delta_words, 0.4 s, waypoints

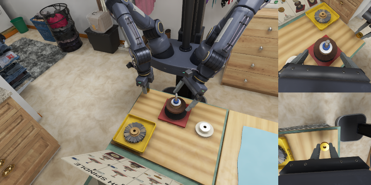R -43 683 642, 0 100 0, 44 0 90, 29. L 126 639 516, -54 82 -18, -32 0 95, 110. Base. Camera 752, -9 74 67, 99 12 0

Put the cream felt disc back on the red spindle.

R right 0 close 28 L right 51 up 11 near 49 tipaway 0 close 12 B500500500
